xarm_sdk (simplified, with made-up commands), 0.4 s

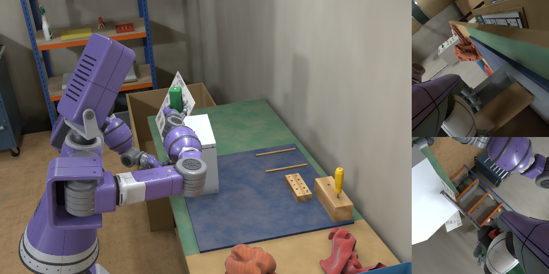R 408 372 1204, 74 68 4, -66 73 -19, 0, tips 12 46 119, 21 50 119, 2 51 123, -12 52 120. L 367 342 961, 100 3 1, -3 100 9, 33, tips 14 -20 125, 19 -68 125, 3 -68 124, -14 -66 121. Base. Camera 191 -1273 1999, 15 86 -49, 98 -21 -6
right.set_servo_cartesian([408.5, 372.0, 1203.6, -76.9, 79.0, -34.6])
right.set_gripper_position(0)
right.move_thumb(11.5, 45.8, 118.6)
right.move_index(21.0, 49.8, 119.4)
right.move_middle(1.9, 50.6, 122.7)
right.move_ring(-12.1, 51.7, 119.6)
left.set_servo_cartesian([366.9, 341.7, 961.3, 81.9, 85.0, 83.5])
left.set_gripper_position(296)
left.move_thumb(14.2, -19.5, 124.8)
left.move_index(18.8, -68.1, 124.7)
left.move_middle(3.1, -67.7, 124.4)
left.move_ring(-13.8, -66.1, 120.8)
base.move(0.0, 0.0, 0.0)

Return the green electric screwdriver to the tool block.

right.set_servo_cartesian([407.2, 372.8, 1214.7, -68.9, 79.2, -27.8])
right.move_thumb(22.4, 80.7, 96.1)
right.move_index(20.0, 39.2, 114.1)
right.move_middle(4.5, 39.9, 117.7)
right.move_ring(-11.5, 48.8, 118.7)
left.set_servo_cartesian([367.4, 343.2, 959.8, 83.5, 85.0, 85.9])
left.set_gripper_position(162)
left.move_thumb(21.2, -72.6, 98.7)
left.move_index(20.1, -35.7, 110.8)
left.move_middle(3.9, -57.1, 121.1)
left.move_ring(-13.3, -61.7, 119.7)
